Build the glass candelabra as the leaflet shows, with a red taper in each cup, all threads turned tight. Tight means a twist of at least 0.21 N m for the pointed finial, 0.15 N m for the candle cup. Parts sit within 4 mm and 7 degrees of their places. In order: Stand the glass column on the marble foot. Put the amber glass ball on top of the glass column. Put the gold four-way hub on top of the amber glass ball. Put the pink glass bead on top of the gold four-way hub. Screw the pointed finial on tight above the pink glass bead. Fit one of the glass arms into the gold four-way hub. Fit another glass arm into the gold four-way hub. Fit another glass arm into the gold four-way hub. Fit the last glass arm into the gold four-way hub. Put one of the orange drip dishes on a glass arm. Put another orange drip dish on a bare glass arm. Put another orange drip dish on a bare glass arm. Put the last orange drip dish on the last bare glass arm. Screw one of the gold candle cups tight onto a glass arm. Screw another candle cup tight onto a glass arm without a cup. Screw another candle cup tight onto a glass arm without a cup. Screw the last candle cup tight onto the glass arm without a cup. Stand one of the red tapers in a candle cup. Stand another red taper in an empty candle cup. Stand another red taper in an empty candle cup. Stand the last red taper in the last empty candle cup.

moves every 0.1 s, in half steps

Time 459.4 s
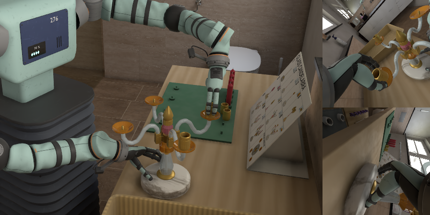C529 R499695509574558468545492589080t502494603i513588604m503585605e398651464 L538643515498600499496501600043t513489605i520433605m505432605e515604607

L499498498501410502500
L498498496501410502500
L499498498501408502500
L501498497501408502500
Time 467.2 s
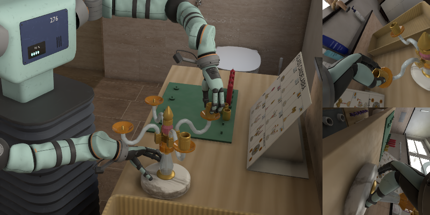C529 R499695509574558468545492589080t502494603i513588604m503585605e398651464 L538643514497600499460500592021t514478604i519444605m504443605e516598608

L500498500498570501500
L500498500498564501500
L498498501497556499500
L498498501499548498500t497474490m501512495
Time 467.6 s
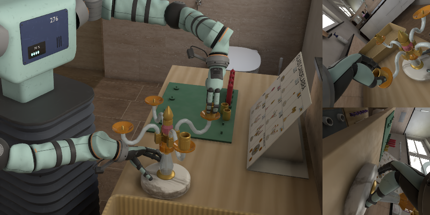C529 R499695509574558468545492589080t502494603i513588604m503585605e398651464 L538643514497600499505502600021t517477604i519444605m504444605e515603606

L498498501499544498500t495477492i499512496m501511496
L498498501500538500500t495475491i499513496m501512495
L498498501500532500500
L498498501500524500500t494475490
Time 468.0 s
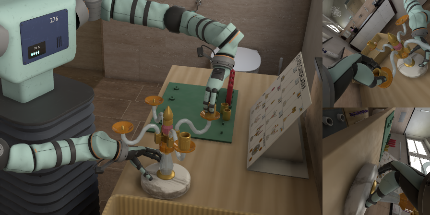C529 R499695509574558468545492589080t502494603i513588604m503585605e398651464 L538643514497600499531502595020t517477604i520445605m504444605e515605600

L500498500500516500500
L498498501500510500500
L498498501t493476491
hold
Lt492476490
hold
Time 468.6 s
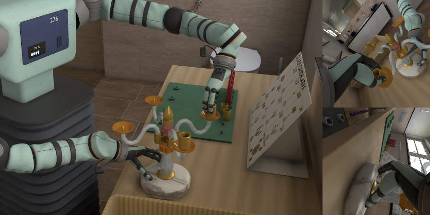C529 R499695509574558468545492589080t502494603i513588604m503585605e398651464 L538643514497600499536503593020t517477604i520445605m504443605e514605598

hold
Lt495488496i499506498m501507497
Lt501500500i500501500m500501500
Lt500501500i500499500m500499500
Lt500501500i500498500m500499500
